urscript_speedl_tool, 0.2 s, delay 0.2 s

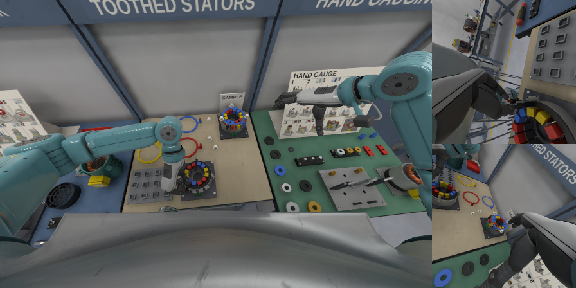R 254 356 300, 0 100 0, -71 0 70, 96, tips 15 -30 112, 21 123 113, 4 124 114. L -111 510 130, 34 94 -6, 39 -8 92, 8, tips 15 -30 125, 16 -61 126, 6 -44 63. Base. Camera 611, 0 86 51, 100 0 0

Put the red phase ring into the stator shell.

speedl(in_tool([0.000, 0.000, 0.000, 0.00, 0.00, 0.00]), a=5) # right
rq_move(0) # right
set_thumb([0.000, 0.000, 0.000]) # right
set_index([0.000, 0.000, 0.000]) # right
set_middle([0.000, 0.000, 0.000]) # right
speedl(in_tool([0.011, 0.171, 0.015, -0.34, 0.31, -1.33]), a=5) # left
rq_move(219) # left
set_thumb([0.000, 0.000, 0.000]) # left
set_index([0.000, 0.000, 0.000]) # left
set_middle([0.000, 0.006, 0.001]) # left
set_base([0.000, 0.000, 0.00])
